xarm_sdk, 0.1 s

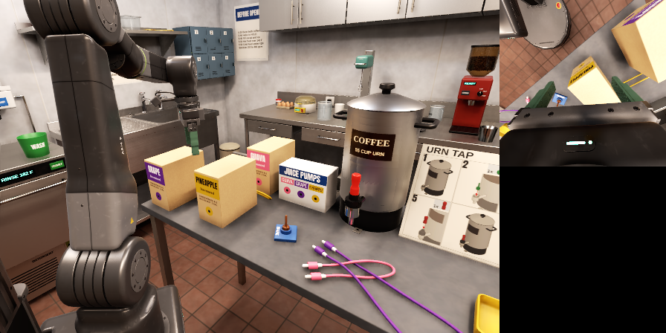R 281 391 1131, 0 0 -100, 0 100 0, 110. Camera 182 -461 1396, 29 88 -38, 94 -33 -4
arm.set_servo_cartesian([280.6, 391.3, 1131.2, -179.9, 0.0, -180.0])
arm.set_gripper_position(850)

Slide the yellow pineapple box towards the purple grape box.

arm.set_servo_cartesian([280.9, 391.6, 1131.7, -179.9, 0.0, -180.0])
